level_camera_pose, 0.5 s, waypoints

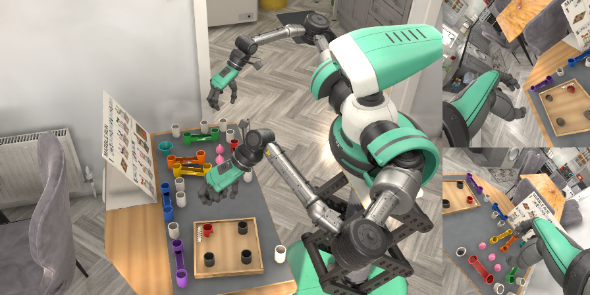R -22 898 1310, 0 100 0, -86 0 -51, 51, tips 15 14 124, 24 78 126, 6 81 125, -10 40 66, -22 39 60. L -34 868 821, 1 100 0, 98 -1 19, 48, tips 15 -15 124, 24 -77 126, 6 -79 125, -10 -40 66, -22 -39 59. Base. Camera 1942, -2 64 76, 100 4 0
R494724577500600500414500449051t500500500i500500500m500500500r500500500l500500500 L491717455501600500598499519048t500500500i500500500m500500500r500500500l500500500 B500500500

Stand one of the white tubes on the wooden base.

R493744603499600500414499449044t500505500i500497500m500495500r500501500l501500499 L475744457500600500598500519031t500487499i499510499m500510499r500500497l501499498
